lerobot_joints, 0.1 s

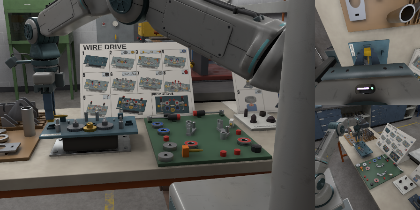R joints -45 62 -8 47 7 72 -49, 575 469 104, 0 0 -100, 100 -3 0, 19. Torso joints 541. Base. Camera -304 320 358, 95 -17 -27, -17 -98 -1
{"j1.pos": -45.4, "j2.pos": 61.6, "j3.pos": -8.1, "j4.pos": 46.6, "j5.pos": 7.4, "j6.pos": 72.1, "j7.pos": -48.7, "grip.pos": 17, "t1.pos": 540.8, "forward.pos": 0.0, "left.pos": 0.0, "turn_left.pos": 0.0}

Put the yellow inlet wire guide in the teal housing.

{"j1.pos": -45.4, "j2.pos": 61.6, "j3.pos": -8.0, "j4.pos": 47.0, "j5.pos": 7.4, "j6.pos": 71.8, "j7.pos": -48.8, "grip.pos": 9, "t1.pos": 540.8, "forward.pos": 0.0, "left.pos": 0.0, "turn_left.pos": 0.0}
